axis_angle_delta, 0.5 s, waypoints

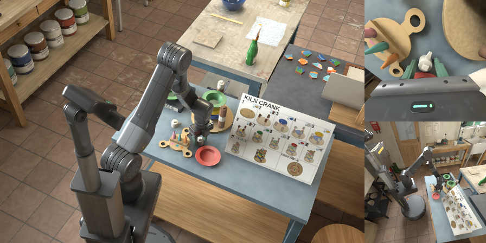R 455 -246 24, 1 0 -100, 72 -69 0, 47. Base. Camera -767 -372 1531, 65 12 -75, 21 -98 3

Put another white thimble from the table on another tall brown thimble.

position: 0.0 0.0 0.0; rotation: 0.17 0.52 -0.83 0.6; gripper: 2.3
base: 0.0 0.0 0.0
